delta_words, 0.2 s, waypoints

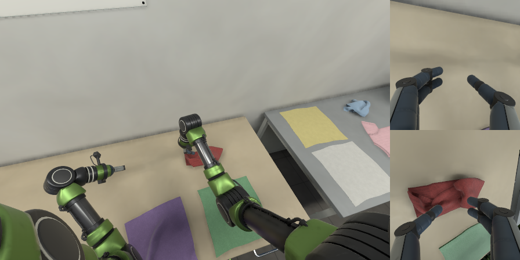R 17 734 441, 44 89 10, 87 -45 17, 46, tips 0 -33 146, 12 31 147, -12 31 147. L -370 699 311, 0 89 46, 97 -12 22, 45, tips 0 32 146, 12 -31 147, -12 -31 146. Base. Head 0 52. Camera 1598, 0 78 62, 100 0 0

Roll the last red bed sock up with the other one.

R right 19 up 15 away 3 tipnear 3 cw 1 tipleft 11 open 9t500496500i500505500m500505500 L right 0 close 1t500500500i500501500m500500500 B500500500 E501500
